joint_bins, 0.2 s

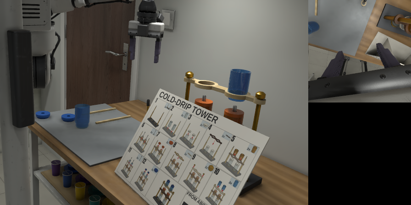R joints -57 108 74 104 68 100 108, 698 7 338, 0 -1 -100, 34 -94 1, 75. Torso joints 682. Base. Camera -218 -710 548, 77 56 -30, 60 -79 8

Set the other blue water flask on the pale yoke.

107 120 128 132 135 129 146 174 129 128 128 128
